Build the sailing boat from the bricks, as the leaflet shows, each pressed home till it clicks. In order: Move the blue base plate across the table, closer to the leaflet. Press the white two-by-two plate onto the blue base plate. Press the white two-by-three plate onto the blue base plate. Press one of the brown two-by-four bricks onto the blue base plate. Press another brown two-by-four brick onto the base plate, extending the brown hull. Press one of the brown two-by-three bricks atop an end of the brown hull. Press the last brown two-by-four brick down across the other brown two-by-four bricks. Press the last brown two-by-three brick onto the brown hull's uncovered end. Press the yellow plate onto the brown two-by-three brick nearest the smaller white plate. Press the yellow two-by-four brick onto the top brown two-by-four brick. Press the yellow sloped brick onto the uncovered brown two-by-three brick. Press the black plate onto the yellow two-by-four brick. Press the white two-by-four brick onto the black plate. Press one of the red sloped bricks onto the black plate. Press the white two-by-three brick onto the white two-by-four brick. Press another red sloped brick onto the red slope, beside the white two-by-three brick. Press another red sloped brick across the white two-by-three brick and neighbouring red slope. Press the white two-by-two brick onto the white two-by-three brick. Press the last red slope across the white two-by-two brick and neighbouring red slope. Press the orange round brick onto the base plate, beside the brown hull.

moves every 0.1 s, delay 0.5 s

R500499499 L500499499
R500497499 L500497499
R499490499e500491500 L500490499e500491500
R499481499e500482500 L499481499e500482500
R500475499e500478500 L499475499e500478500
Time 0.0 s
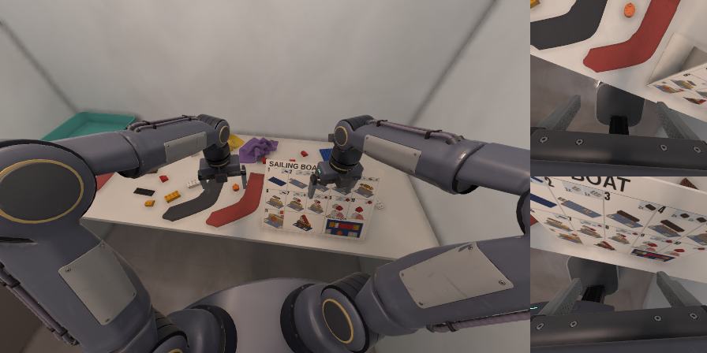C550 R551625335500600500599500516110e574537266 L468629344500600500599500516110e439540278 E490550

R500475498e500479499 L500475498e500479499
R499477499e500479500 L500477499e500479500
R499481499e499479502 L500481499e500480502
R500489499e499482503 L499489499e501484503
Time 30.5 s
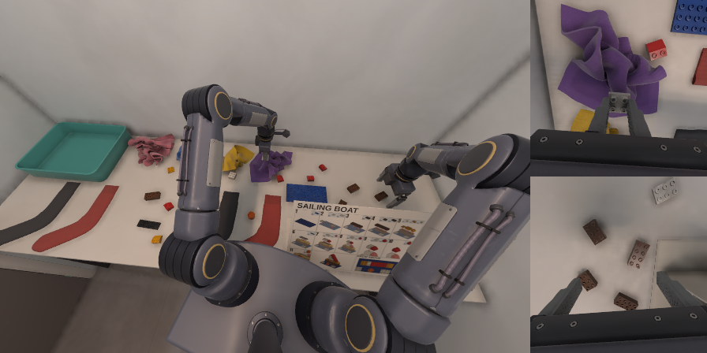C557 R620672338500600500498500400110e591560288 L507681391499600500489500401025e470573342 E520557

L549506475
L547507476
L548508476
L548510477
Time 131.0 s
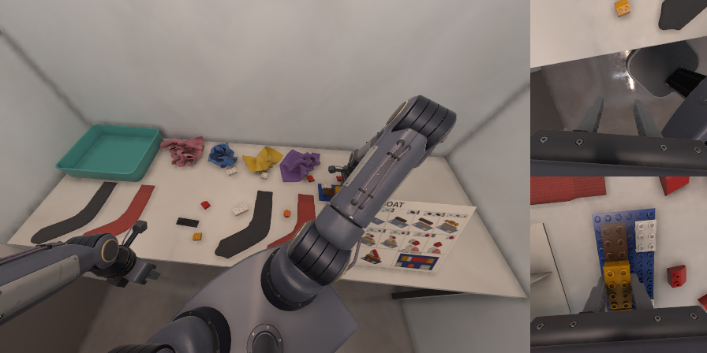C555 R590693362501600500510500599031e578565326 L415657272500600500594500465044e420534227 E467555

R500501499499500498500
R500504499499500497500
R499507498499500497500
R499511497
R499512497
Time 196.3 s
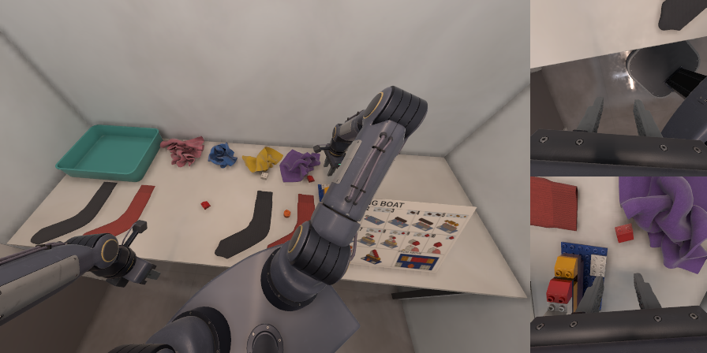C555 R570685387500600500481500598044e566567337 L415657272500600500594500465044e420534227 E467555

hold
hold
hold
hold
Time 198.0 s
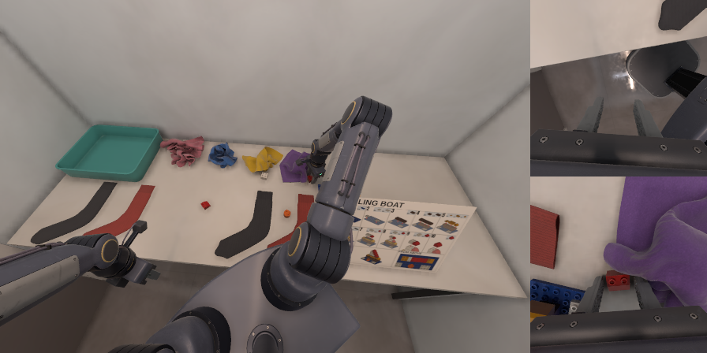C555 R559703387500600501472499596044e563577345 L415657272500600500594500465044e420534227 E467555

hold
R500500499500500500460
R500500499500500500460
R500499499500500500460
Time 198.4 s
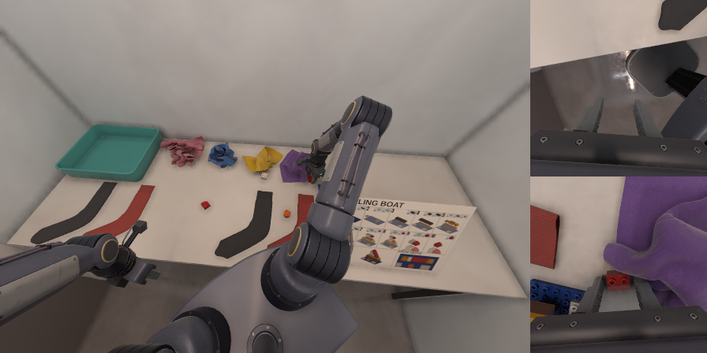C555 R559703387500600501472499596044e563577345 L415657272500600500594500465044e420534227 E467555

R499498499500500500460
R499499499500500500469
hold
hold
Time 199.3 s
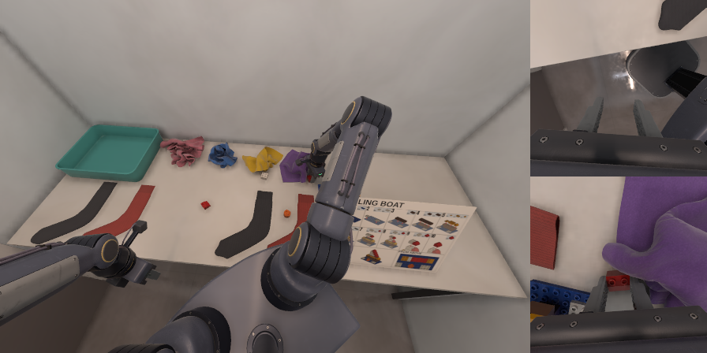C555 R559703387500600500472500596030e563578345 L415657272500600500594500465044e420534227 E467555

R503483496500519500500
R505486494499529500500
R508485492499536500500
R508485490500540500500
R509485490500540500500
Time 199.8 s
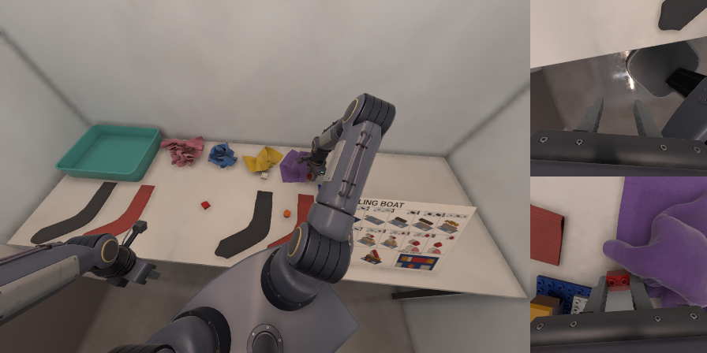C555 R559697387500600500474500597030e562572342 L415657272500600500594500465044e420534227 E467555

R510486490500540500500
R510488489500539500500
R510488489500540500500
R511488489500540500500
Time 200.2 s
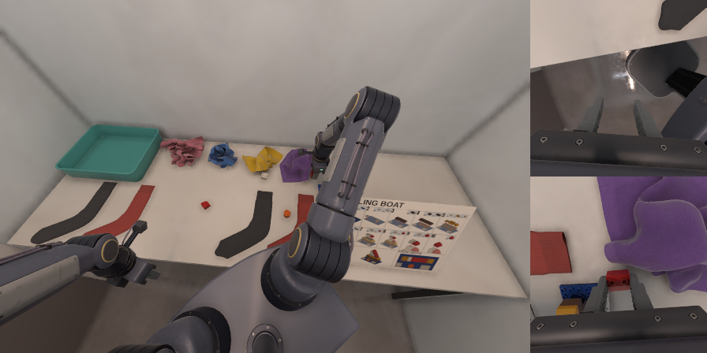C555 R562690384500600500519500598030e560566339 L415657272500600500594500465044e420534227 E467555

R511488489500540500500
R511489488500540500500
R510489488500540500500
R510490488500539500500
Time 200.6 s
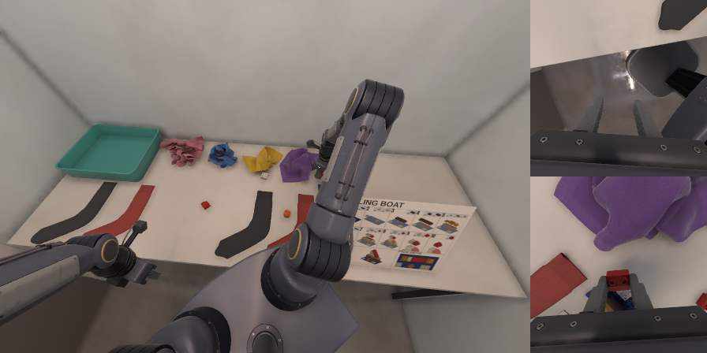C555 R566685380500600500572500569030e557561336 L415657272500600500594500465044e420534227 E467555

R511489488500540500500
R512490488500540500500
R511490488500540500500
R511491488500539500500
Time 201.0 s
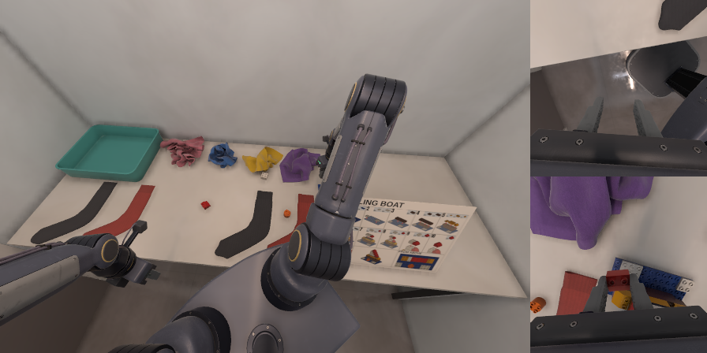C555 R571680376500600500599500516030e554557333 L415657272500600500594500465044e420534227 E467555

R512491488500540500500
R512492487500540500500
R512492487500540500500
R512494487500538500500
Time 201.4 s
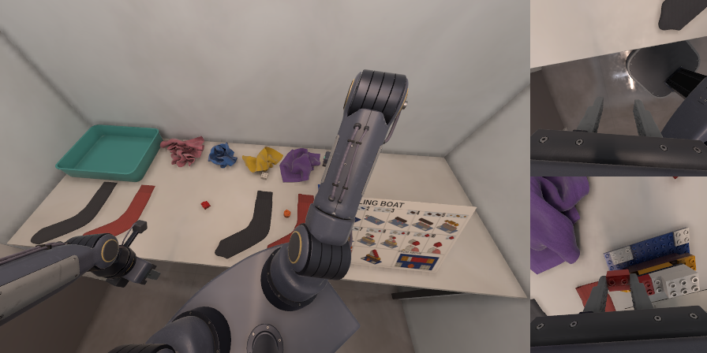C555 R576676371500600500590500456030e552554331 L415657272500600500594500465044e420534227 E467555

R511498488500535500500
R509501490500530500500
R506503494500522500500
R503504496500514500500
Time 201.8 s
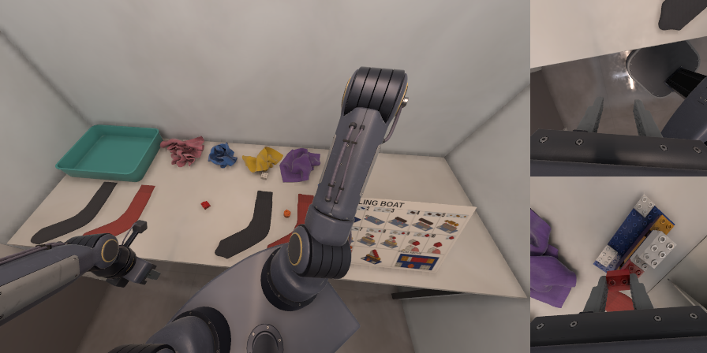C555 R581673366500600500549500413030e550552329 L415657272500600500594500465044e420534227 E467555

hold
R500500499500501500500
R499499499
R499499499500500500500
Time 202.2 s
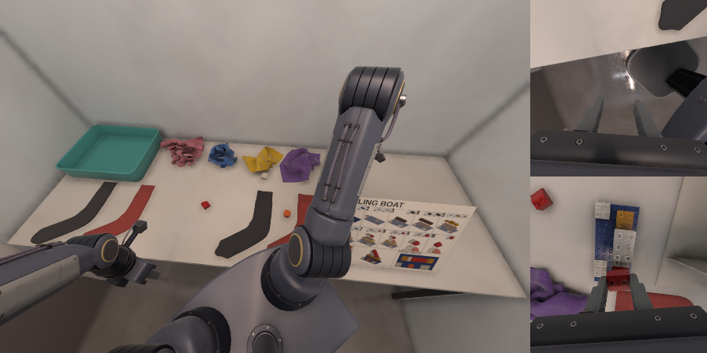C555 R585672362500600500501500400030e549552330 L415657272500600500594500465044e420534227 E467555

hold
R500501499
R501508499
R502513499500500501500
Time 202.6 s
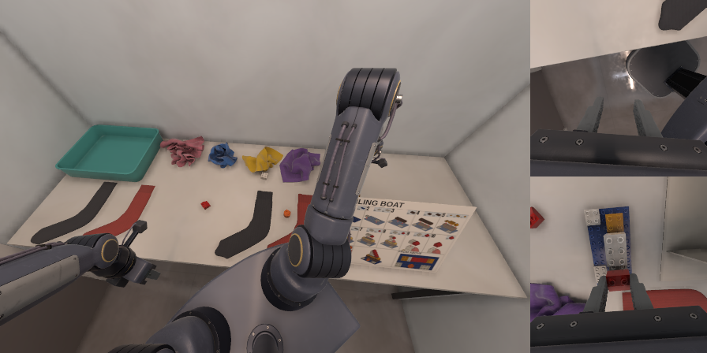C555 R586673361500600500492500400030e549553331 L415657272500600500594500465044e420534227 E467555

R502511499
R501508498
R501505499
R500503499
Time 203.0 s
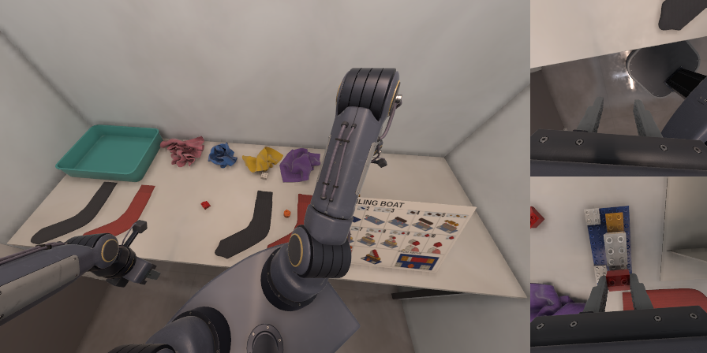C555 R586674361500600500492500400030e549554332 L415657272500600500594500465044e420534227 E467555

R500503499
R500505498
R499508498
R499511498
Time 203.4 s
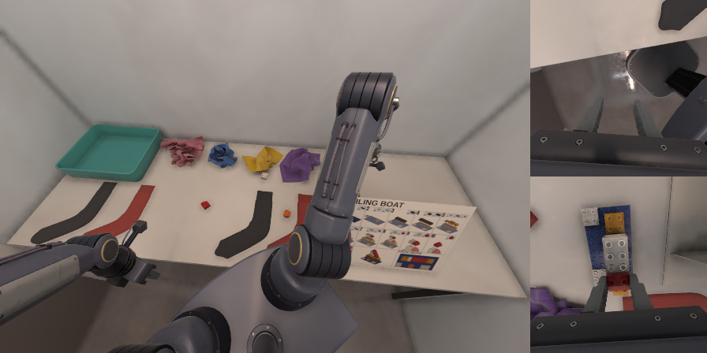C555 R586679361499600500492500400030e551557334 L415657272500600500594500465044e420534227 E467555

R499509497
R499508497
R499503498
R500500498
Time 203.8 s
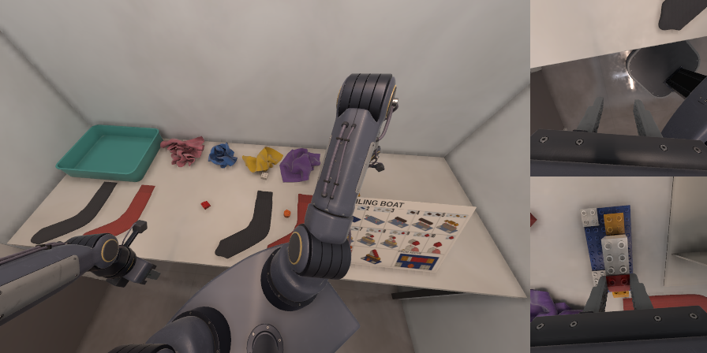C555 R587680362499600500492500400030e551558335 L415657272500600500594500465044e420534228 E467555

R500499498
hold
hold
R500499499500500501515
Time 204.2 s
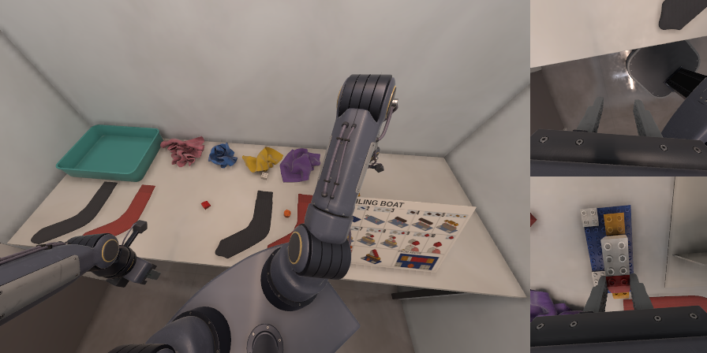C555 R587681362499600501492501400030e551558335 L415657272500600500594500465044e420534228 E467555

hold
hold
hold
hold
hold
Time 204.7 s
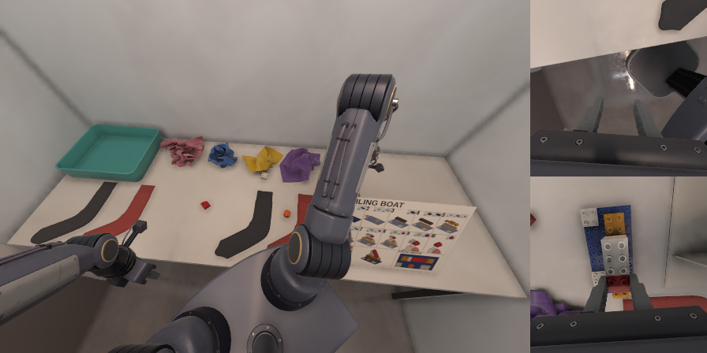C555 R587681361499600500493500400030e551557335 L415657272500600500594500465044e420534227 E467555

R500497498
R500488498
R496479499
R485476498500499500500
R472478497499497500500
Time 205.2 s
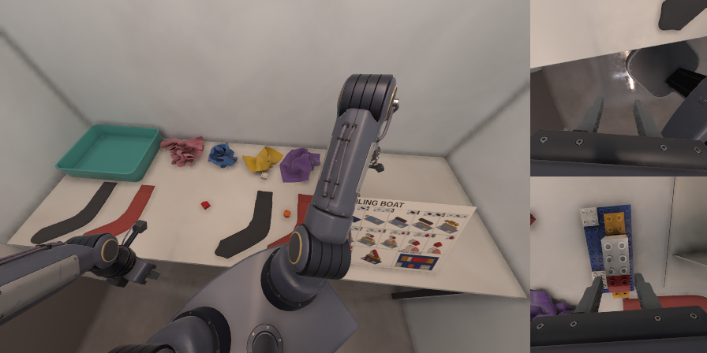C555 R587681361499600500492500400045e551557335 L415657272500600500594500465044e420534227 E467555

R459485496499494500500
R451491495500493499500
R448496494500492500500
R445499494500492500500
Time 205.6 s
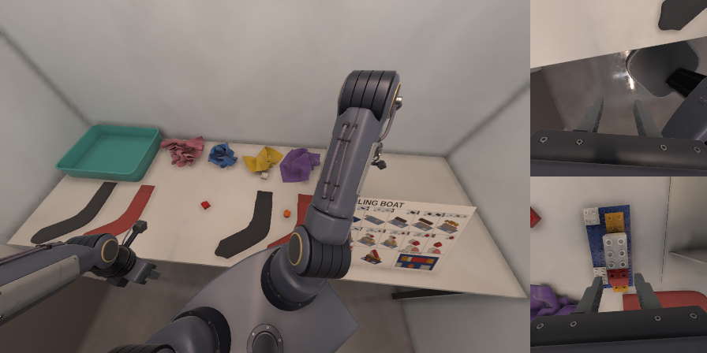C555 R584674361498600500493500400045e548552330 L415657272500600500594500465044e420534227 E467555

R447500495500493500500
R445501495500492500500
R446503495500492500500
R447503495500492501500
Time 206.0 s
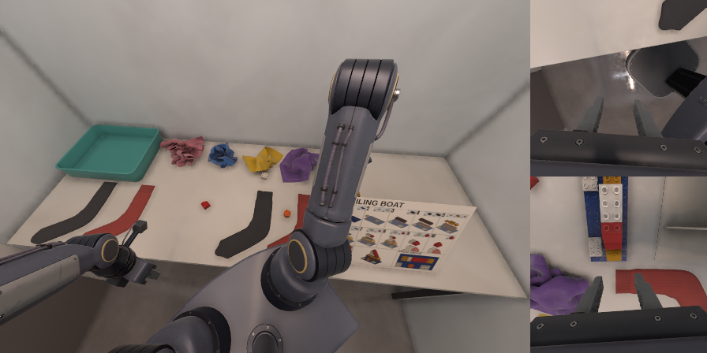C555 R564669360499600499503499400045e539545324 L415657272500600500594500465044e420534227 E467555

R446504494500492501500
R448504495500493500500
R447505495500492500500
R446505495500492501500
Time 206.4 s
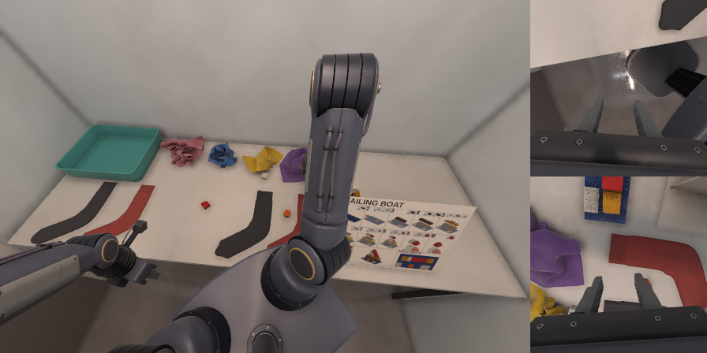C555 R540670358500600499515499401045e529543321 L415657272500600500594500465044e420534227 E467555

R448506495500493501500
R448506495500492500500
R446507495500492500500
R447507495501492501500
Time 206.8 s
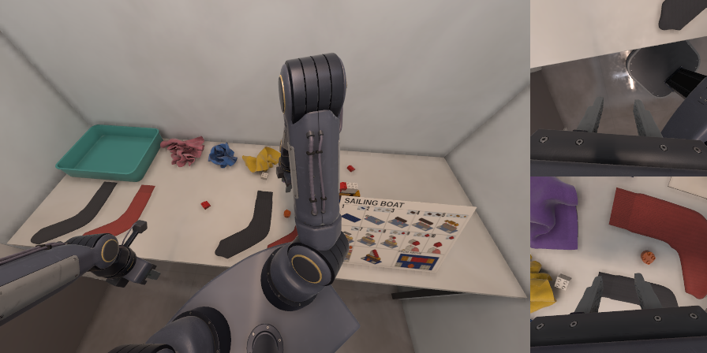C555 R517672356500600499527499404045e515544320 L415657272500600500594500465044e420534227 E467555

R447508495501492501500
R448508496500492500500
R447509496500492500500
R449510496500493501500
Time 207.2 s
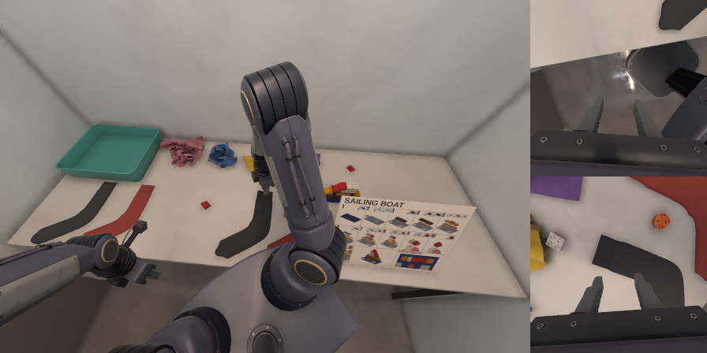C555 R494675354500600499538499407045e501548318 L416657272500600500594500465044e421534227 E467555

R450511495500493501500
R449512495500492501500
R450513495500492500500
R451515496500492500500
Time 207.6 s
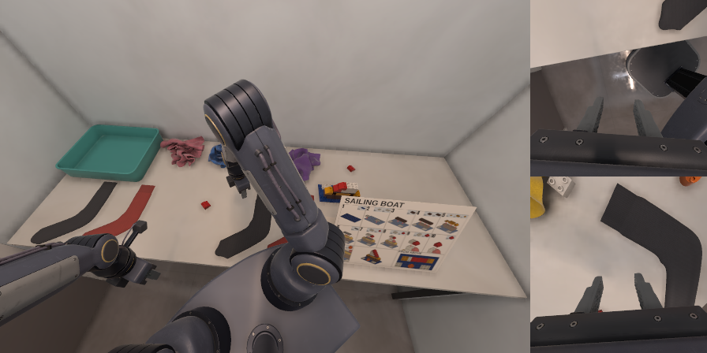C555 R470679353501600499549499413045e486554314 L416657272500600500594500465044e421534227 E467555

R458517497500494501500
R466518497500495501500
R479517498501496501500
R489515499501497501500
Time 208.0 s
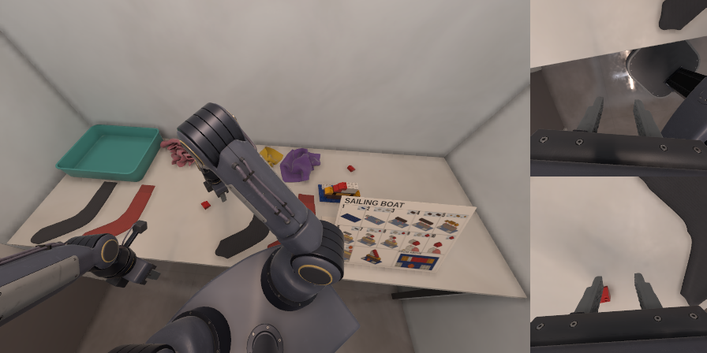C555 R447685351501600499559499419045e474564312 L416657272500600500594500465044e421534227 E467555

R496508499
hold
hold
R501499500500500500500
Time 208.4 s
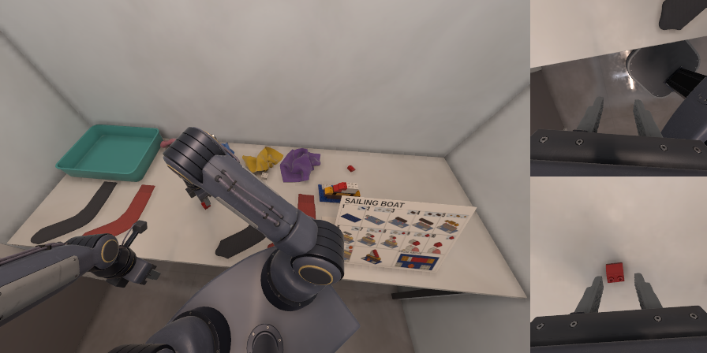C555 R432693350500600499565499424045e466575311 L416657272500600500594500465044e421534227 E467555

hold
R502505501
R503514501
R503519500500499501500
R502516500
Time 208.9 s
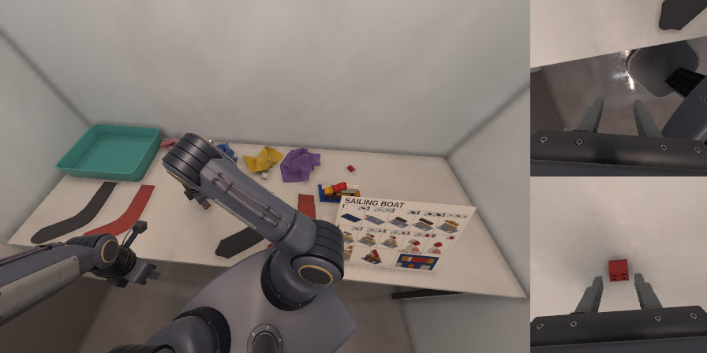C555 R431695349500600500566500425045e465577311 L416657272500600500594500465044e421534227 E467555

R502510500
R501504500
hold
hold
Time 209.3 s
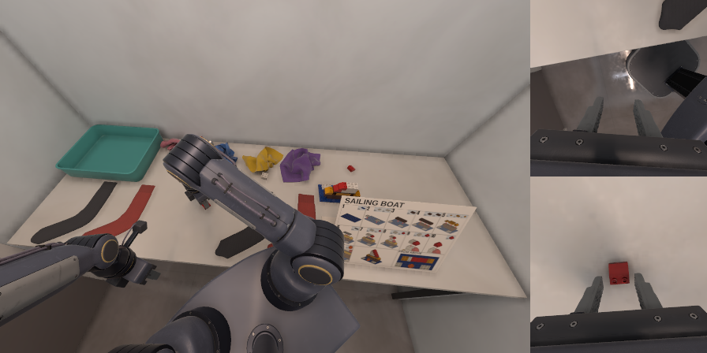C555 R431699350500600499566500425045e464580313 L416657272500600500594500465044e421534227 E467555

R501499499
hold
hold
hold
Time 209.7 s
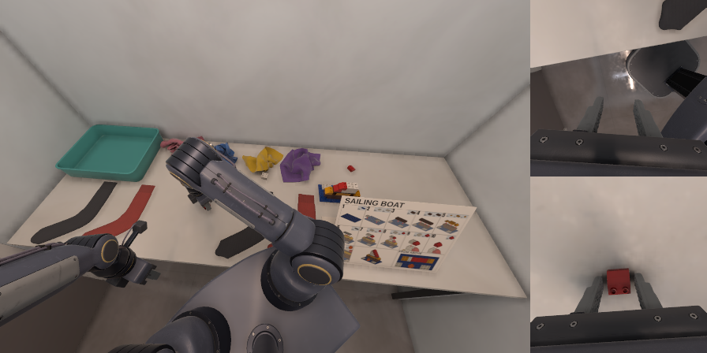C555 R432703350499600499567500425045e463582314 L416657272500600500594500465044e421534227 E467555

R502499500500500500460
R502499500500500500460
R501499500500500500460
R501499499500500500462
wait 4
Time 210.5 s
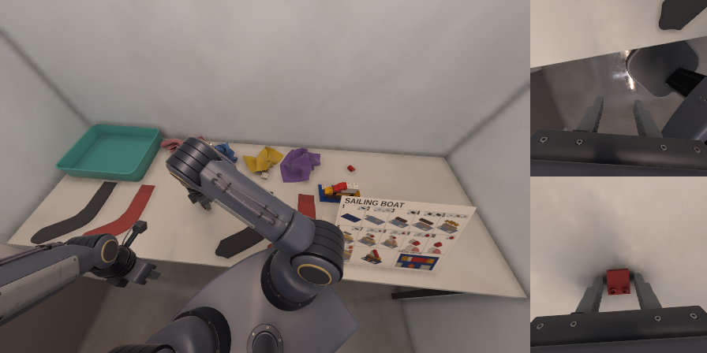C555 R432703350499600499567500426031e463582314 L416657272500600500594500465044e421534227 E467555

R501497500
R501487500
R503476501
R512472505500496500500
R522473509500490500500
R535476512500484500500
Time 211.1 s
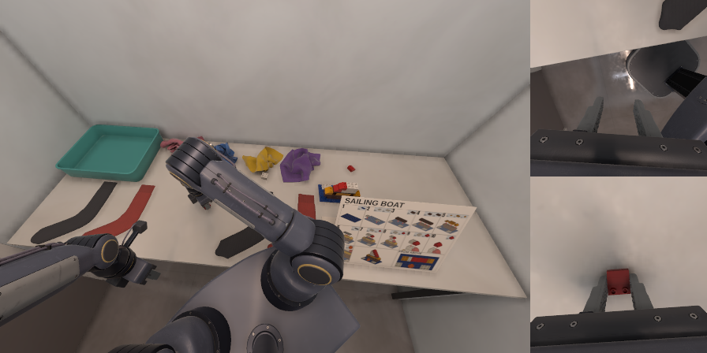C555 R432703350500600499567500425030e463582314 L416657272500600500594500465044e421534227 E467555

R544479513500481500500
R548482512500480500500
R550484511500479500500
R550486509500479499500
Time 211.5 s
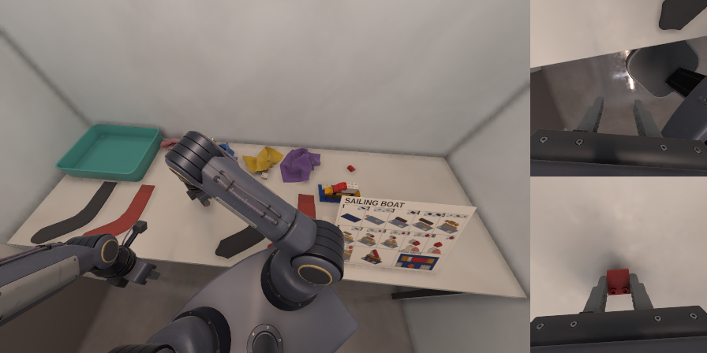C555 R435693351499600500570500429030e469572314 L416657272500600500594500465044e421534227 E467555

R550487509500479499500
R550487508500479500500
R550488507500479500500
R552489507500479499500
